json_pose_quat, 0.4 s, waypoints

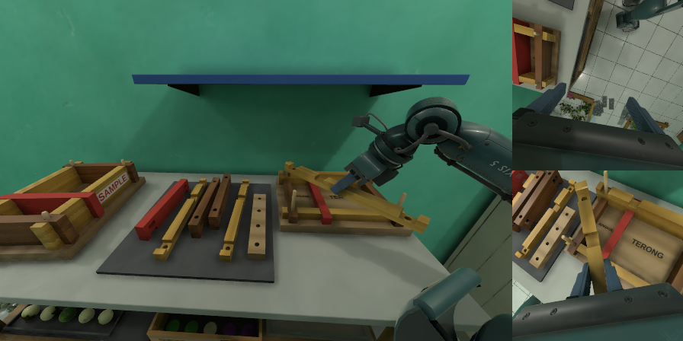R 376 -370 997, 50 16 -85, 30 -95 0, 23. L 400 422 1156, 0 -1 -100, -94 34 0, 110. Base. Camera 113 -36 1239, 81 -34 -47, -39 -92 0
{"right": {"position": [0.376, -0.370, 0.997], "rotation": [0.042, -0.952, -0.145, -0.268], "gripper": 0.023}, "left": {"position": [0.400, 0.422, 1.156], "rotation": [0.002, 0.576, -0.818, 0.004], "gripper": 0.110}, "base": [0.000, 0.000, 0.000]}

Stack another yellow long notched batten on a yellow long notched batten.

{"right": {"position": [0.365, -0.384, 0.997], "rotation": [0.110, -0.880, -0.390, -0.250], "gripper": 0.000}, "left": {"position": [0.401, 0.422, 1.156]}}
